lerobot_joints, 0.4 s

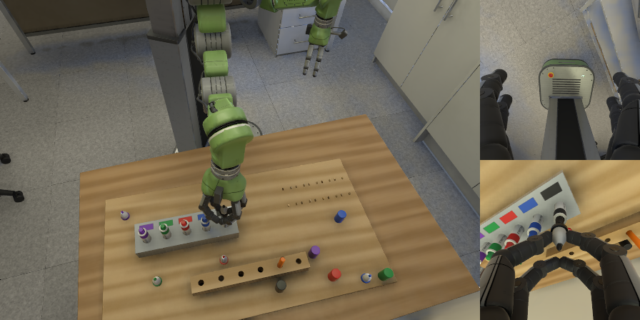R joints 67 4 57 68 107 156 42, 249 -662 151, 0 -24 -97, 100 0 0, 12, tips 18 -14 146, 18 14 146, -18 5 143, -18 -7 143. L joints -24 -40 87 68 114 155 -132, 384 59 79, 0 0 -100, 0 -100 0, 126, tips 18 74 147, 18 -74 147, -18 -74 147, -18 74 147. Torso joints 663. Base. Camera 354 -933 831, -13 53 -84, 96 26 2
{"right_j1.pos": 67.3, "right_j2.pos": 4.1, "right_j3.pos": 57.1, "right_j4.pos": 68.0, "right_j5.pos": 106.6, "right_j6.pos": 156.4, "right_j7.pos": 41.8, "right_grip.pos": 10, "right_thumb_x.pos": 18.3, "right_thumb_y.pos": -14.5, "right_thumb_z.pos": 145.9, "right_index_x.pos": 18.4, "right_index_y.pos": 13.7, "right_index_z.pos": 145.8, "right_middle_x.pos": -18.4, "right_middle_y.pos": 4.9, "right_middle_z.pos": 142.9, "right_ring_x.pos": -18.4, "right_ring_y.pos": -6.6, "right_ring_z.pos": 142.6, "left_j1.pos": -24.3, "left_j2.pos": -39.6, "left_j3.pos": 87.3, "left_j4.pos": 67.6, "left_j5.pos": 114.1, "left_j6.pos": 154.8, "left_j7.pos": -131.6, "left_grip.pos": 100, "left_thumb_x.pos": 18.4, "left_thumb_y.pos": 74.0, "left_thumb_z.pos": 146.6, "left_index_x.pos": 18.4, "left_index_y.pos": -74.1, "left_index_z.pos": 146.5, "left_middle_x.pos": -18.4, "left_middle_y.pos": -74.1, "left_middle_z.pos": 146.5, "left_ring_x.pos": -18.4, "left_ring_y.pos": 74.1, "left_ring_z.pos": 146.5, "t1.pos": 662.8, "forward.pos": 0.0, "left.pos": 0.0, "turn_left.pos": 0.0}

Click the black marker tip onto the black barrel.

{"right_j1.pos": 67.2, "right_j2.pos": 4.0, "right_j3.pos": 56.1, "right_j4.pos": 68.8, "right_j5.pos": 107.2, "right_j6.pos": 156.0, "right_j7.pos": 42.4, "right_grip.pos": 0, "right_thumb_x.pos": 18.3, "right_thumb_y.pos": -1.9, "right_thumb_z.pos": 140.9, "right_index_x.pos": 18.4, "right_index_y.pos": -4.6, "right_index_z.pos": 137.9, "right_middle_x.pos": -18.4, "right_middle_y.pos": -4.4, "right_middle_z.pos": 138.7, "right_ring_x.pos": -18.4, "right_ring_y.pos": 2.2, "right_ring_z.pos": 138.1, "left_j1.pos": -24.3, "left_j2.pos": -39.6, "left_j3.pos": 87.3, "left_j4.pos": 67.6, "left_j5.pos": 114.1, "left_j6.pos": 154.8, "left_j7.pos": -131.6, "left_grip.pos": 100, "left_thumb_x.pos": 18.4, "left_thumb_y.pos": 74.0, "left_thumb_z.pos": 146.6, "left_index_x.pos": 18.4, "left_index_y.pos": -74.1, "left_index_z.pos": 146.5, "left_middle_x.pos": -18.4, "left_middle_y.pos": -74.1, "left_middle_z.pos": 146.5, "left_ring_x.pos": -18.4, "left_ring_y.pos": 74.1, "left_ring_z.pos": 146.5, "t1.pos": 662.8, "forward.pos": 0.0, "left.pos": 0.0, "turn_left.pos": 0.0}
